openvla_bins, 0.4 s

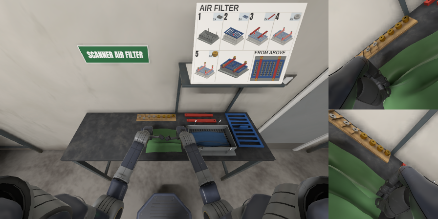R 99 192 834, -4 59 81, 0 -81 59, 0, tips 16 30 123, 20 45 124, 5 45 125, -13 47 122, -28 48 110. L -95 195 836, 4 63 78, 0 78 -63, 0, tips 16 -32 124, 20 -46 124, 4 -45 125, -13 -47 122, -28 -49 109. Base. Head 0 49. Camera 789, 0 -66 -75

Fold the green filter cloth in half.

128 121 120 124 129 127 0 128 128 128 128 128 128 128 128 128 128 128 128 128 128 128 128 120 119 128 128 128 0 128 128 128 128 128 128 128 128 128 128 128 128 128 128 128 128 128 128 128 128
